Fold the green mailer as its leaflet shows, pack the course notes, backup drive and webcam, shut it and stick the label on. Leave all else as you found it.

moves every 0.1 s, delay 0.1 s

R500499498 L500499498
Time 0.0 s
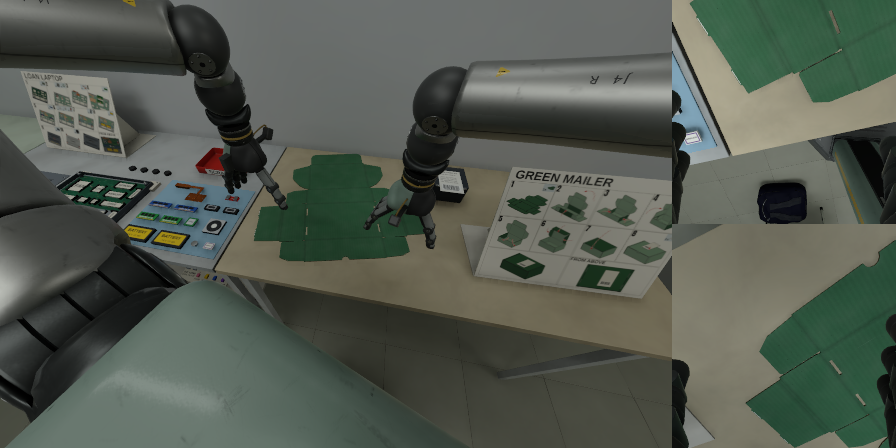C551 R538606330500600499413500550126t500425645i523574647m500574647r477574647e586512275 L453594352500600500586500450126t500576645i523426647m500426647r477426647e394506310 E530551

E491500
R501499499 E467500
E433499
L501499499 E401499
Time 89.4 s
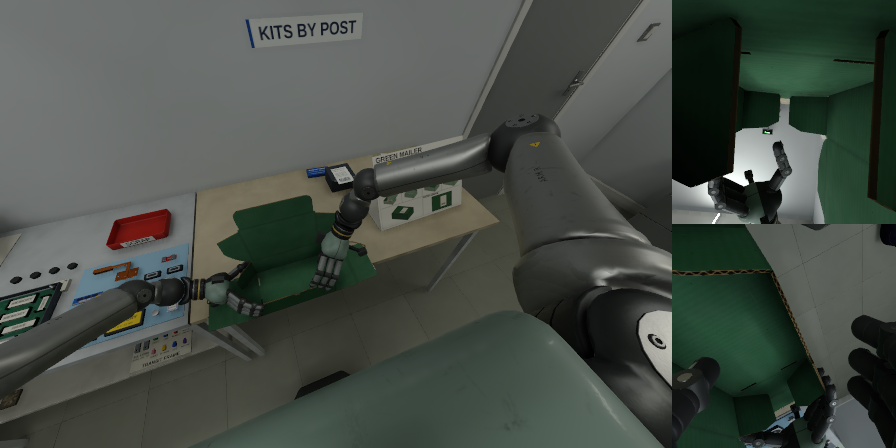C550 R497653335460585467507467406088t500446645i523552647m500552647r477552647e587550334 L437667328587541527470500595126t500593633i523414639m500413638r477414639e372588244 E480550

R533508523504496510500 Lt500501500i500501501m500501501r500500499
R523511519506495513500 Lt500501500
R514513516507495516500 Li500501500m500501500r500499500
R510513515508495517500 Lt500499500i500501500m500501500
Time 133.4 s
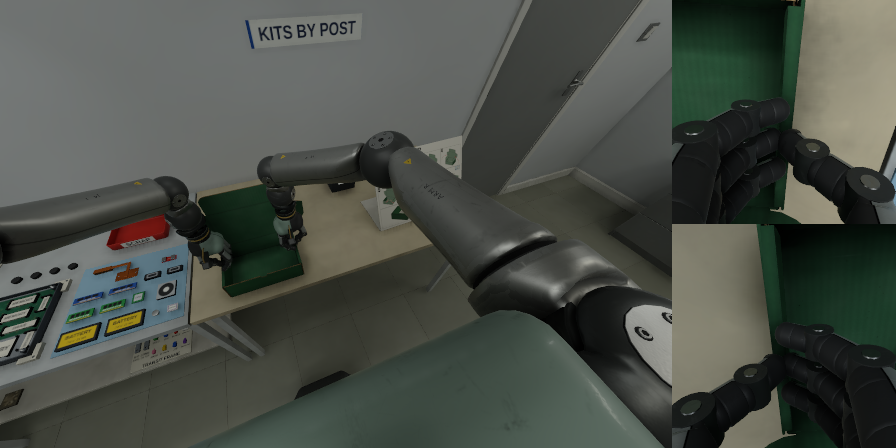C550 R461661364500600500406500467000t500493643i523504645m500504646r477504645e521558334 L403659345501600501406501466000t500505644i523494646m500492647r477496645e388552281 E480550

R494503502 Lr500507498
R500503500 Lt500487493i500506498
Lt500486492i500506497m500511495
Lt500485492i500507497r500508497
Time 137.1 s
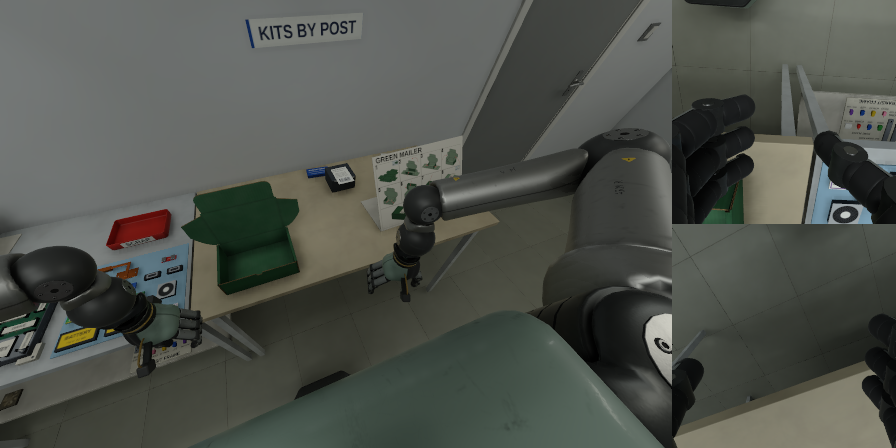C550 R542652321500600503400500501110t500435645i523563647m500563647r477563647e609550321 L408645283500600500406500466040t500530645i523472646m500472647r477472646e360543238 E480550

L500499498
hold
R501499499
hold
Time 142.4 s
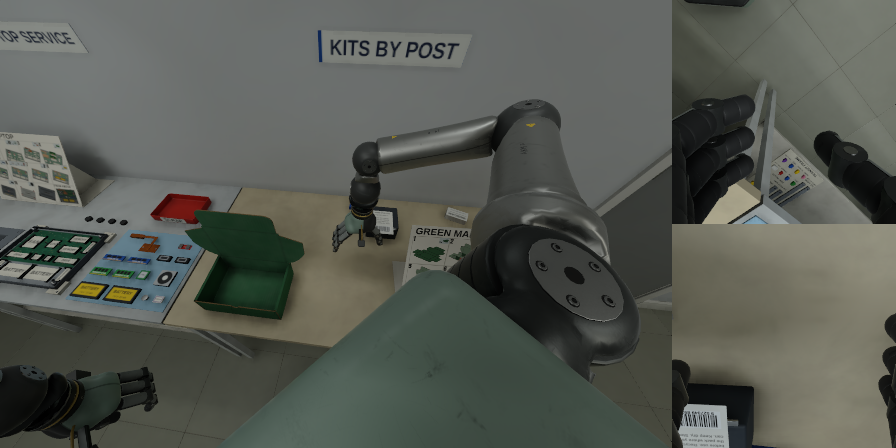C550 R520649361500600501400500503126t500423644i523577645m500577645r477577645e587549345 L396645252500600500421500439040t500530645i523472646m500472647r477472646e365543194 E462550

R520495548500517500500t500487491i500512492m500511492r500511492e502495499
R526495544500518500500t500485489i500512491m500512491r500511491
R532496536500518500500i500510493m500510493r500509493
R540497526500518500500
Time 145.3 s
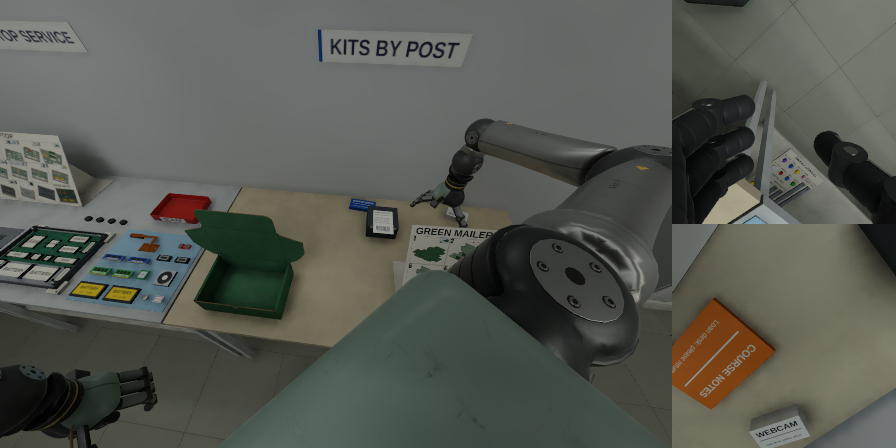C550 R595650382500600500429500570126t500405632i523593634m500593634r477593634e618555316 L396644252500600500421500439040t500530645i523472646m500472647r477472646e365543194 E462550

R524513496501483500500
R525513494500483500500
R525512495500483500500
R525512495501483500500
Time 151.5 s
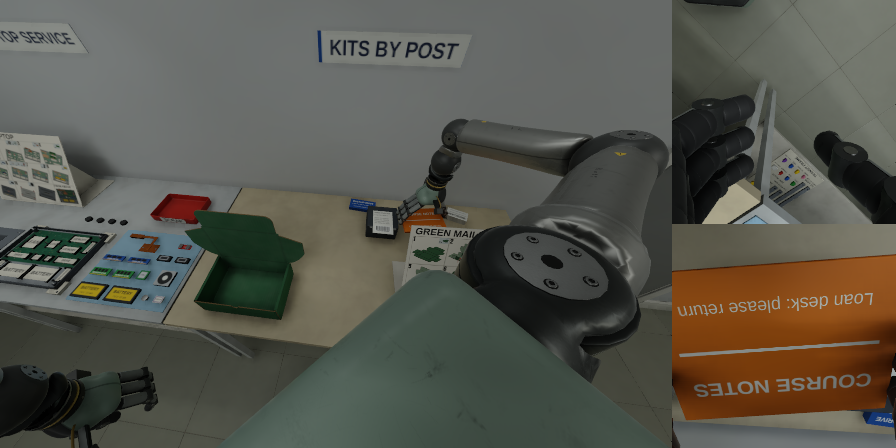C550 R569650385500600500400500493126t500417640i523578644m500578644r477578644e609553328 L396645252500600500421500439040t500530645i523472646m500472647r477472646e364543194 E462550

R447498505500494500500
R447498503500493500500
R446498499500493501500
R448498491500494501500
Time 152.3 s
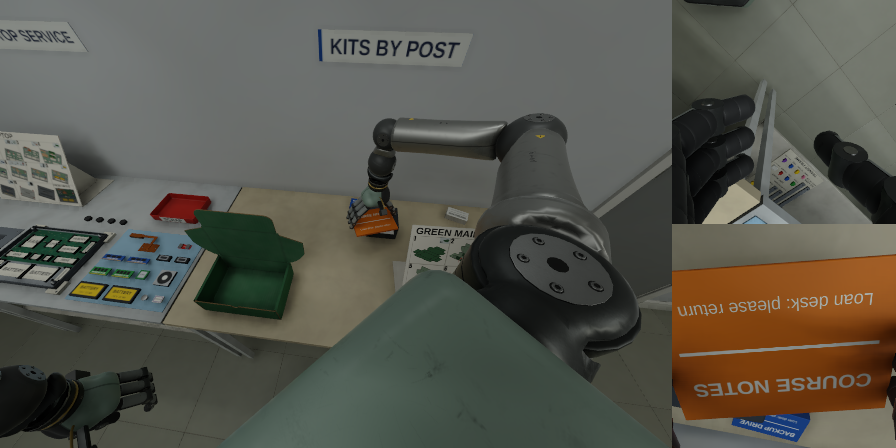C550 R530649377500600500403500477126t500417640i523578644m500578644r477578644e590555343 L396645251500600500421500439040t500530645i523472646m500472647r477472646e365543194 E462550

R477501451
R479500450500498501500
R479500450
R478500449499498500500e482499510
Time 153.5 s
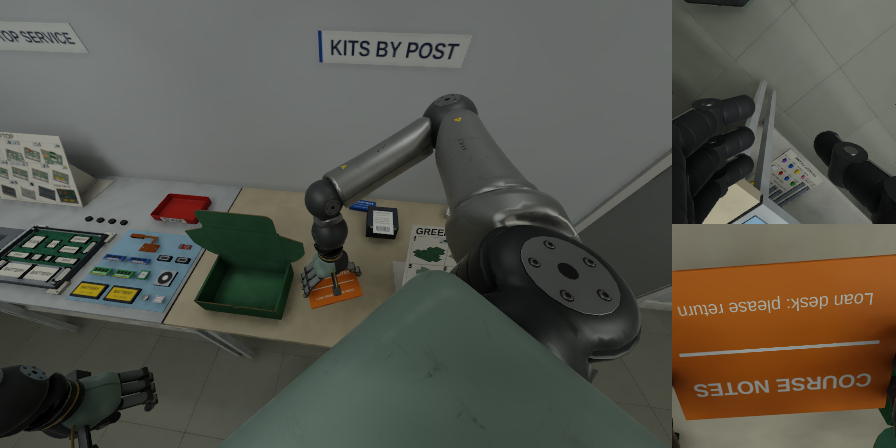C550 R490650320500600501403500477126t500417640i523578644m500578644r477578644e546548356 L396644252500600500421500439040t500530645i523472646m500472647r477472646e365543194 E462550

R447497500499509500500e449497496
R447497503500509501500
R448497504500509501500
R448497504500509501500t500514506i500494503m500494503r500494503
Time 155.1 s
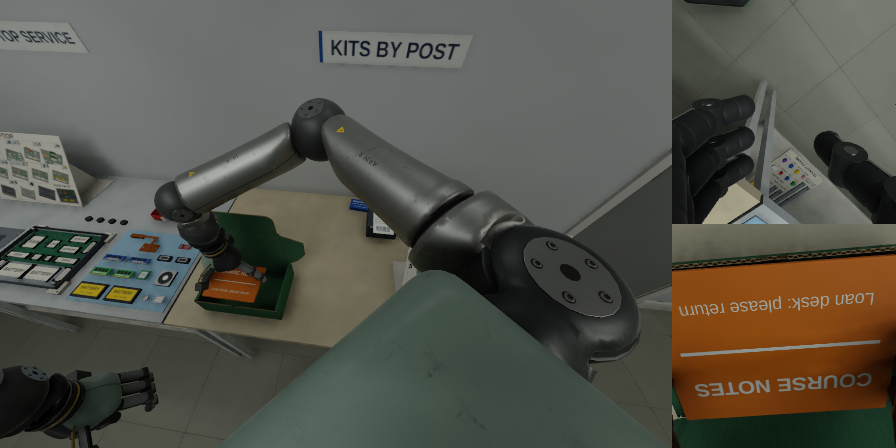C550 R429650324499600500401499512126t500417641i523579644m500579644r477579644e496548341 L396645252500600500421500439040t500530645i523472646m500472647r477472646e365543194 E462550

R503538517
R503543508500500500500
R502546502e489527490
R501542500
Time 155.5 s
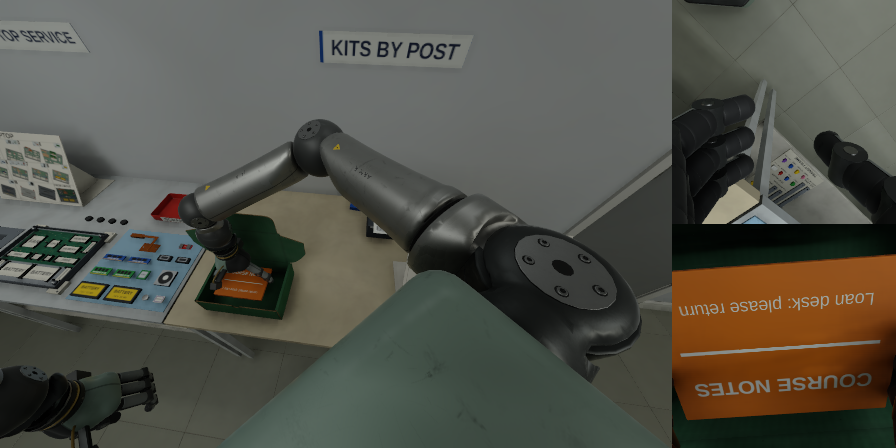C550 R430670330499600500401499513126t500417641i523579644m500579644r477579644e494559338 L396645251500600500421500439040t500530645i523472646m500472647r477472646e365543194 E462550

R501532499
R502520499
R502508500
R502502500
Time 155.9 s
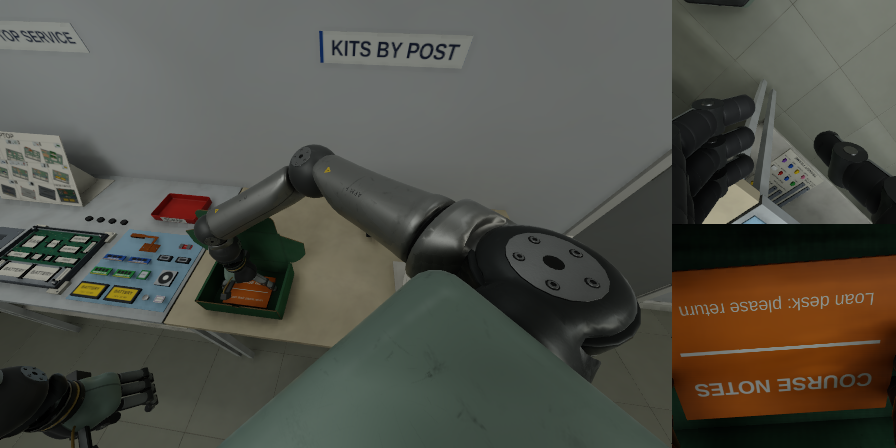C550 R430680330499600500401499513126t500417641i523579644m500579644r477579644e493566336 L396645252500600500421500439040t500530645i523472646m500472647r477472646e366543194 E462550

hold
hold
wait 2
R503498501
R503498502
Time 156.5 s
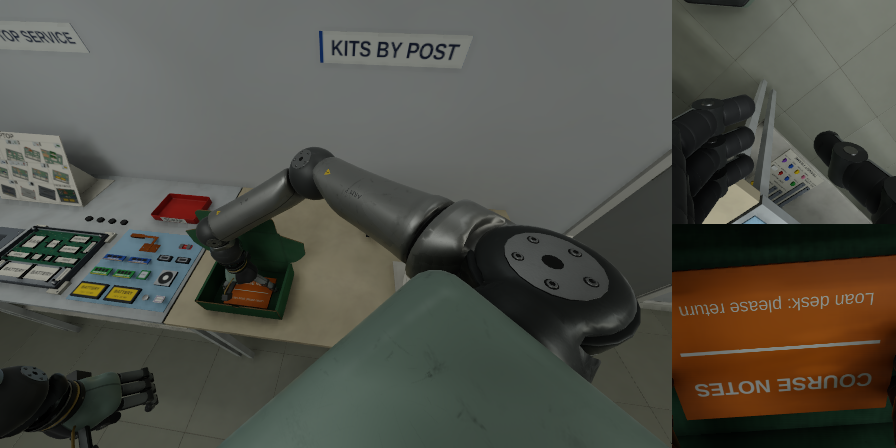C550 R430680330499600500401499513126t500417641i523579644m500579644r477579644e493566337 L396645252500600500421500439040t500530645i523472646m500472647r477472646e365543194 E462550

hold
hold
hold
R501500499t500508504i500495502m500496502r500496502
R501501500t500501500i500499500m500499500r500499500
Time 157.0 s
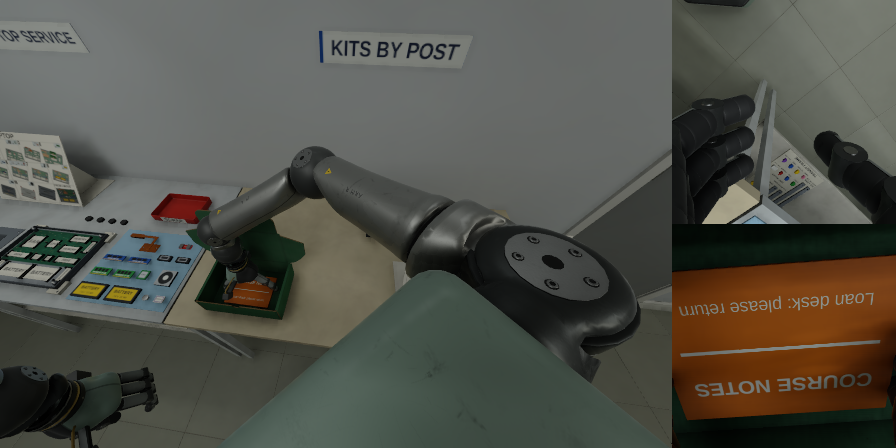C550 R430680330499600500401499513126t500417641i523579644m500579644r477579644e493566337 L396645252500600500421500439040t500530645i523472646m500472647r477472646e365543194 E462550

R502501500t500499500i500501500m500501500r500501500
Rt500499499i500501499m500501499r500501499
Ri500501499m500501499r500501499
Rt500499499i500501499m500501499r500501499
Rt500496497i500504497m500504497r500504497
Rt500492494i500508495m500508494r500508494
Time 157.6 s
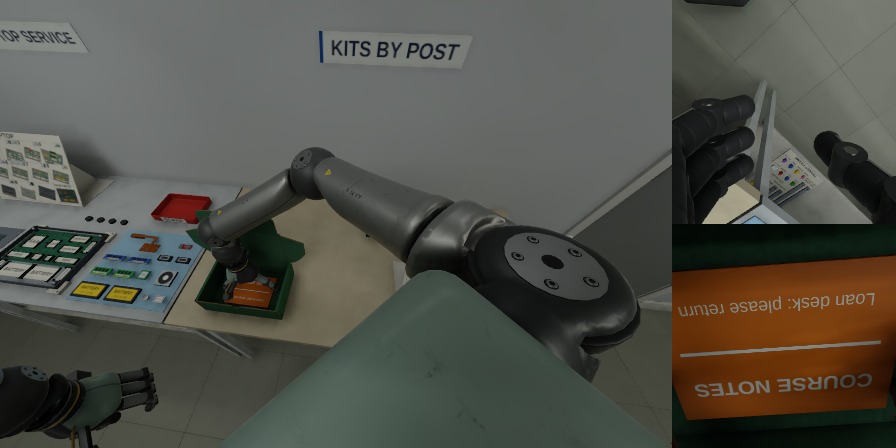C550 R430681331499600500401499513126t500415639i523581643m500581643r477581643e493566337 L396645252500600500421500439040t500530645i523472646m500472647r477472646e365543194 E462550

Rt500492494i500508494m500509494r500509494
Rt500495497m500506496
R501496500t500499500m500503498r500503498
R501482499i500501499
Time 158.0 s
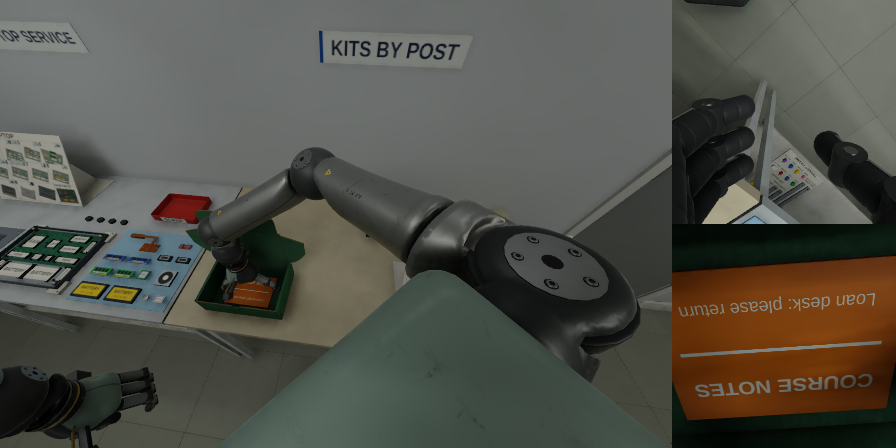C550 R430680331499600500401499513126t500408634i523589637m500589637r477590637e493566337 L396645252500600500421500439040t500530645i523472646m500472647r477472646e365543194 E462550

R501466499t500501501
R501454497
R504448494e507466508
R517454492500498500500
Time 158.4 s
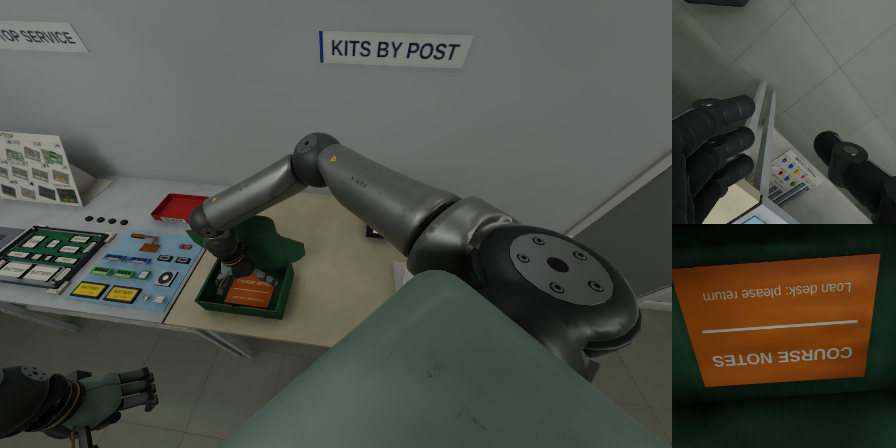C550 R430665330498600500401498513126t500409635i523589636m500590637r477590637e496555341 L396645251500600500421500439040t500530645i523472646m500472647r477472646e365543194 E462550

R533464491500496499500
R546480492500494499500
R552492492499493499500
R556498492499493499500
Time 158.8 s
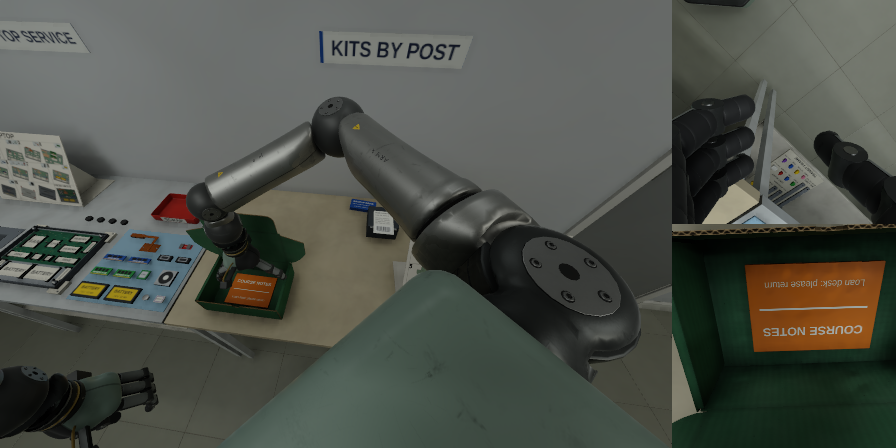C550 R445652327499600501400499506126t500409635i523589636m500590637r477590637e511547349 L396645252500600500421500439040t500530645i523472646m500472647r477472646e365543194 E462550

R556499492500493500500e538495513
R555499492500493500500
R555498491499492499500
R555498491499492499500
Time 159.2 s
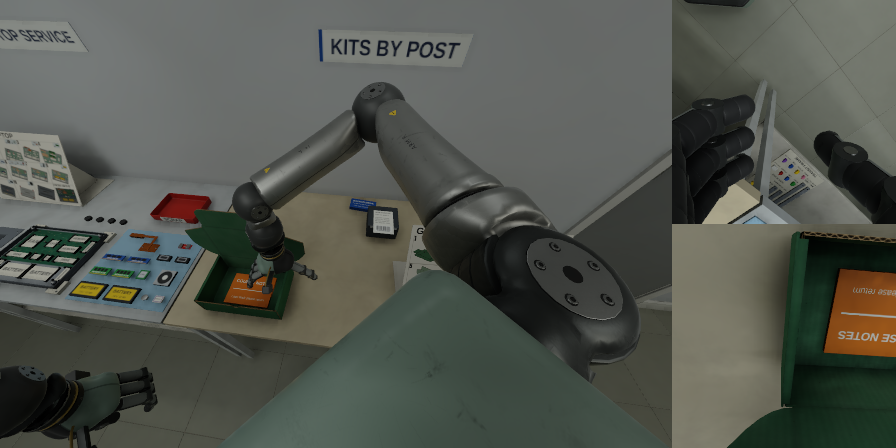C550 R468651323499600501400499495126t500409635i523589636m500590637r477590637e529545354 L396644251500600500421500439040t500530645i523472646m500472647r477472646e365543194 E462550

R554499492500493499500
R555499493500493499500e543499503
R554498497500494499500e549498501
R549498511e555498497
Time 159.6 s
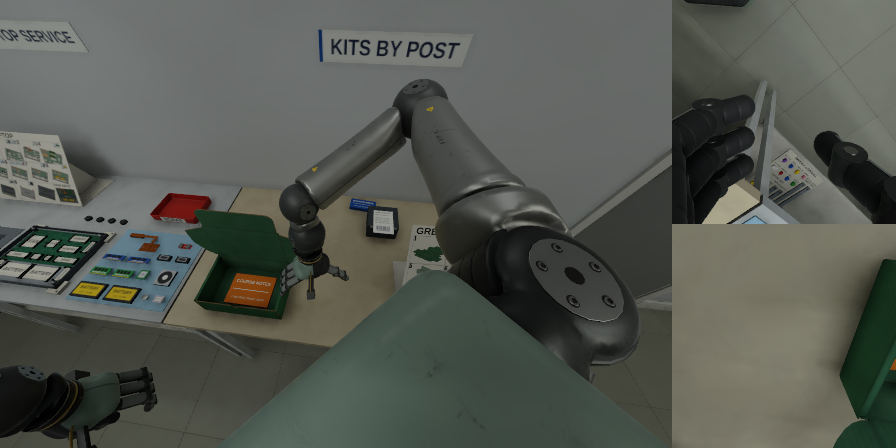C550 R492651320500600500401500483126t500409635i523589636m500590637r477590637e550545356 L396645252500600500421500439040t500530645i523472646m500472647r477472646e365543194 E462550

R541499526e556498493
R529499540501503500500
R518499549502506500500
R513499552502507499500
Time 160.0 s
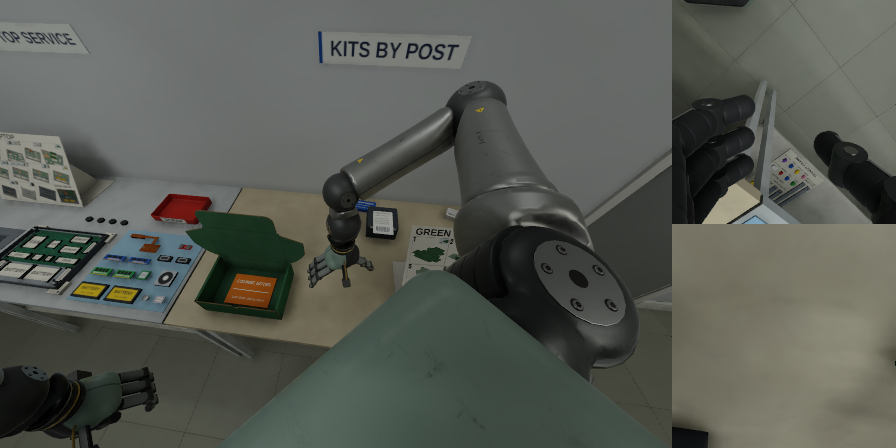C550 R507651336499600502401500486126t500409635i523589636m500590637r477590637e571545352 L396645252500600500421500439040t500530645i523472646m500472647r477472646e364543194 E462550

R512499553502507499500
R512498552502506500500
R513498553502507500500
R513498552503507500500e504497498
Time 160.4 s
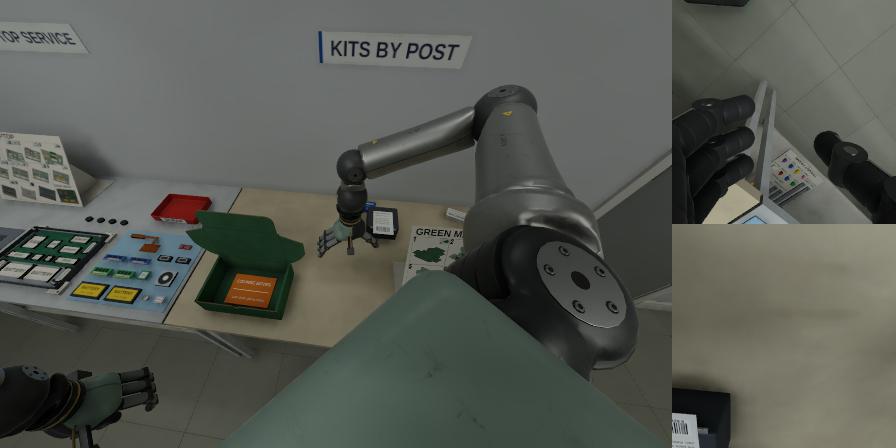C550 R513651359500600504400500496126t500409635i523589636m500590637r477590637e579545349 L396645252500600500421500439040t500530645i523472646m500472647r477472646e365543194 E462550

R513499552503507500500e499496500
R512498552502507500500e496503502
R512498552502507500500e494507503
R513499552502507500500
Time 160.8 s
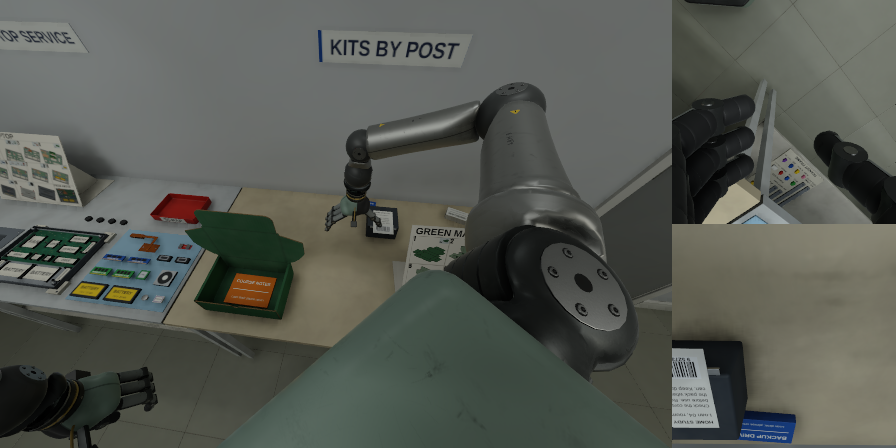C550 R518651380501600506400500506126t500409635i523589636m500590637r477590637e578546349 L396645252500600500421500439040t500530645i523472646m500472647r477472646e365544194 E462550

R513498552503506500500
R513497552503507500500
R513498552502507499500
R513498552502507499500
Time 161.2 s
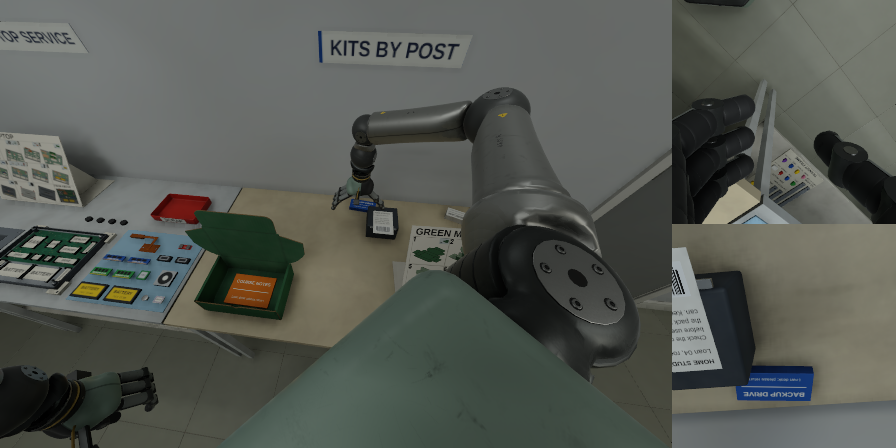C550 R523650403501600508401500516126t500409635i523589636m500590637r477590637e571547352 L396645252500600500421500439040t500530645i523472646m500472647r477472646e365543194 E462550

R511498548502506500500
R508498530502504500500
R503498509
hold
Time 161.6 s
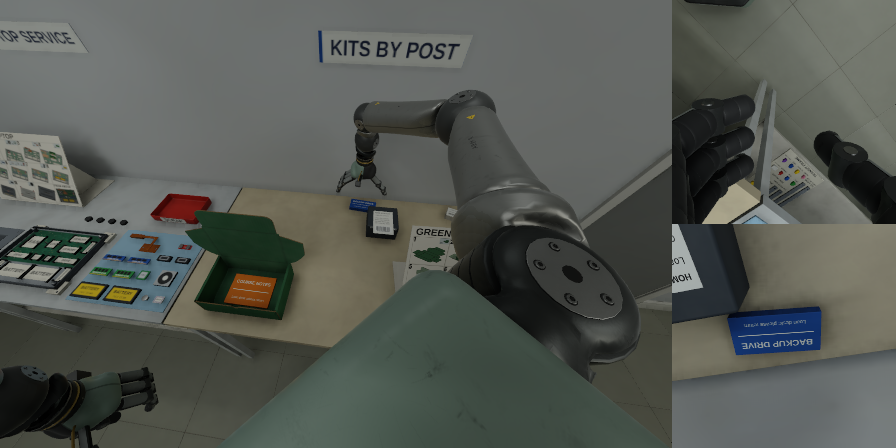C550 R527650419502600509403500523126t500409635i523589636m500590637r477590637e563549354 L396645251500600500421500439040t500530645i523472646m500472647r477472646e365543193 E462550

hold
hold
hold
R499500499
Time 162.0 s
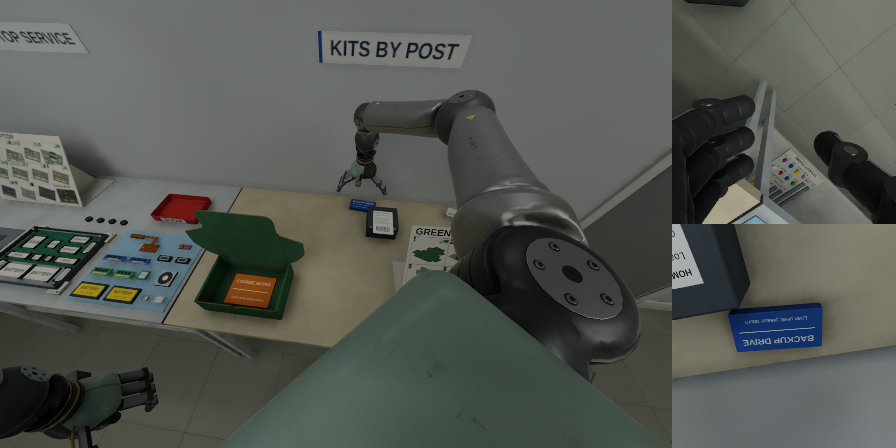C550 R527650419502599510403500523126t500409635i523589636m500590637r477590637e563549354 L396645251500600500421500439040t500530645i523472646m500472647r477472646e365543194 E462550

R499500499
hold
hold
R505514506501500500500t500504503i500499501m500497502r500497502
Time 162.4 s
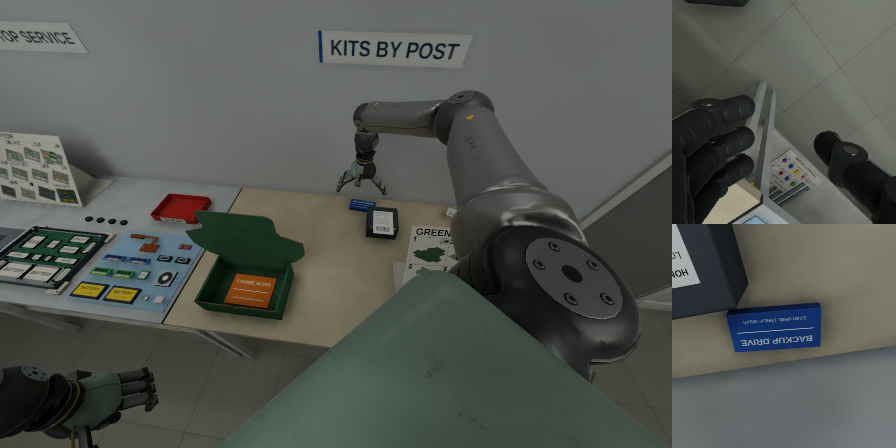C550 R527650419503599510403500523126t500409635i523589636m500590637r477590637e563549354 L396645251500600500421500439040t500530645i523472646m500472647r477472646e365543194 E462550

R509530514t500508505i500496503m500493504r500493504
R511538517501500500500t500511507i500492506m500490507r500490507
R509537517t500507505i500490507m500489507r500489507
R507538511501499500500t500505503i500489507m500496503r500496503e471529499
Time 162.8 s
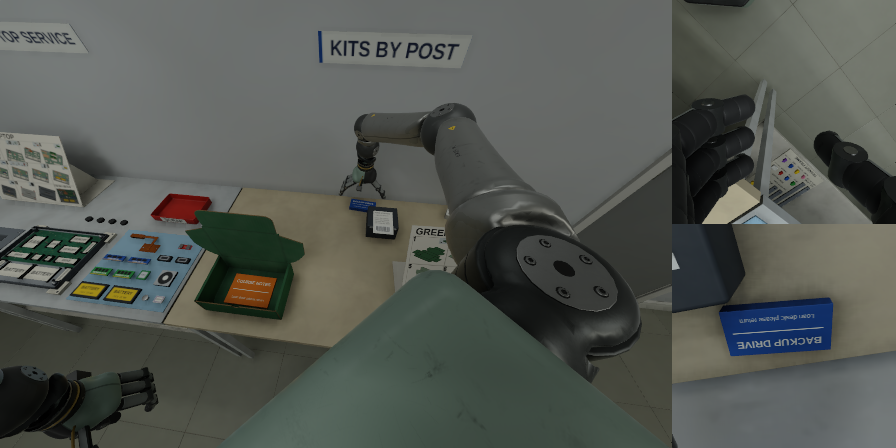C550 R530663425502599511403500523126t500416640i523585640m500583641r477583642e553559355 L396645251500600500421500439040t500530645i523472646m500472647r477472646e365543194 E462550

R504537505t500506503i500495503m500495503r500495503
R502528501502500499500t500502501i500499500m500499500r500499500
R501518499t500504502i500499500m500497501r500497501
R500507499501500500500t500499500i500498501m500498501r500498501
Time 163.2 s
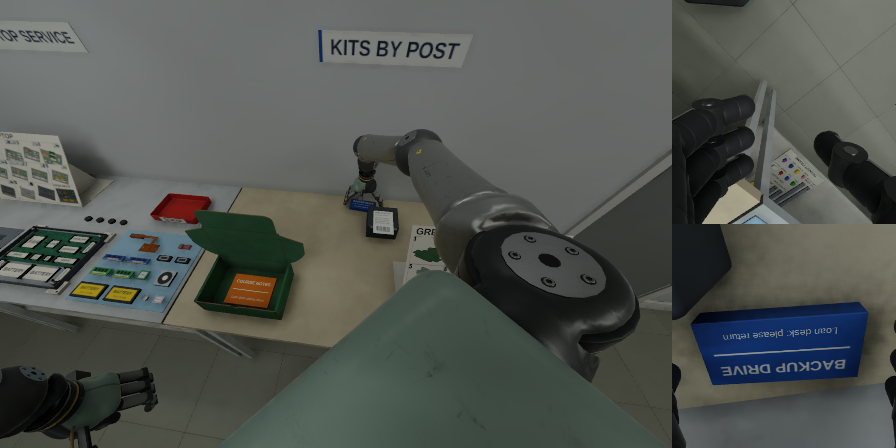C550 R532677428503599512403500523126t500420643i523578644m500578644r477577645e545569354 L396645251500600500421500439040t500530645i523472646m500472647r477472646e365543193 E462550

R500502498t500503501m500498501
R501499498t500503501i500499500
Rt500502501m500500501
Rt500501500i500500501m500501500r500499500
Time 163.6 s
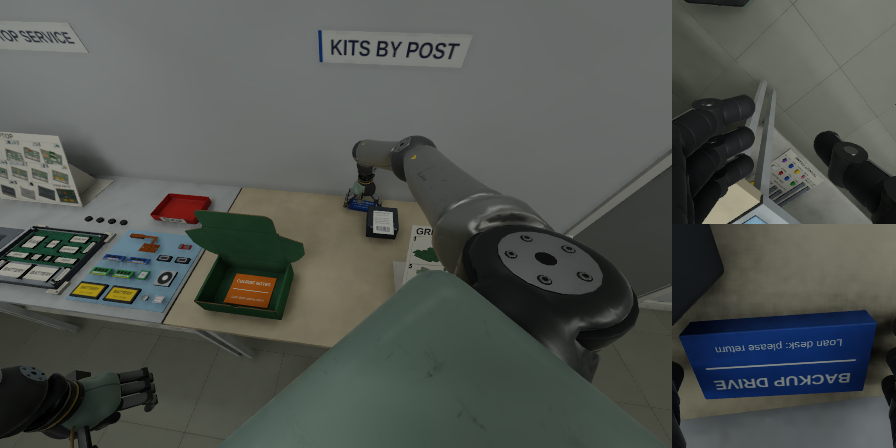C550 R532679428503599512403500522126t500423644i523576645m500577645r477576646e545570354 L396645251500600500421500439040t500530645i523472646m500472647r477472646e365543194 E462550

Ri500500501m500499500
R501498497i500499501m500499500
hold
Rt500499500
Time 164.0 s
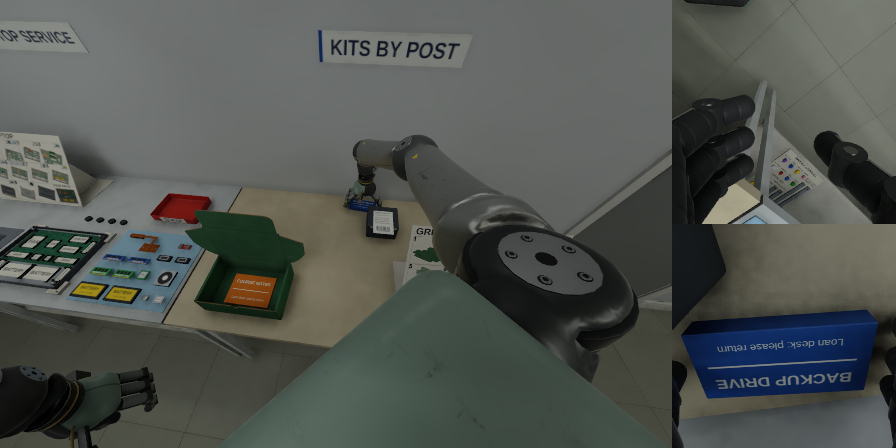C550 R532679428503599512403500523126t500424644i523576646m500576646r477575646e546569354 L396645251500600500421500439040t500530645i523472646m500472647r477472646e365543194 E462550

R500498498
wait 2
Rt500506501i500496500m500497501r500494501
Ri500495501m500496501r500492501
Ri500495501
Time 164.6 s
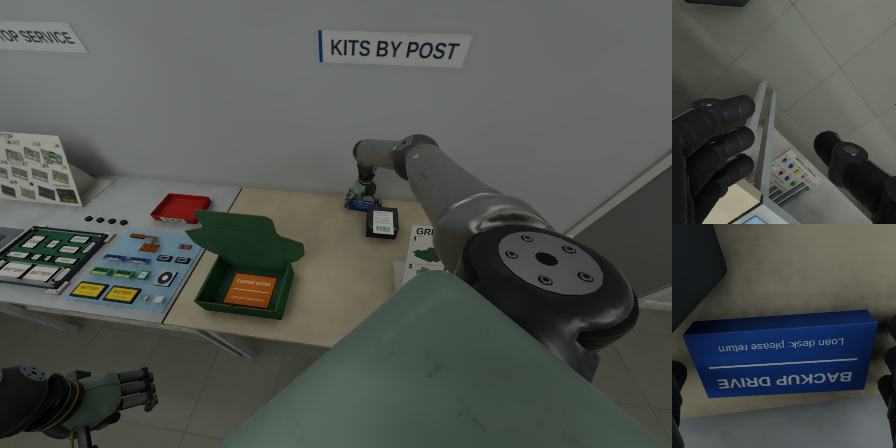C550 R532679428503599512403500522126t500427645i523572646m500574646r477570646e546569354 L396645251500600500421500439040t500530645i523472646m500472647r477472646e365543194 E462550

Rt500505500i500494500m500495500r500495500
Rt500504500m500495500r500495500
Rt500504500i500496500m500495500r500495500
Rt500503500i500495500m500495500r500495500
Rt500503500i500495500m500495500r500495500
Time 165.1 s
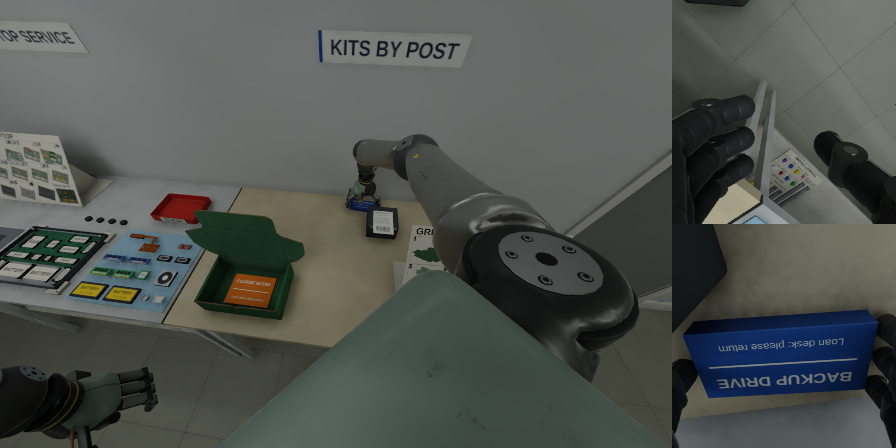C550 R532679428503599512403500522117t500432645i523565647m500567647r477563647e546569354 L396645251500600500421500439040t500530645i523472646m500472647r477472646e365543194 E462550

Rt500499500i500495500m500495500r500501500
Ri500501500m500495500r500501500
Ri500501500m500495500
Rt500504501i500499500m500499500r500498500
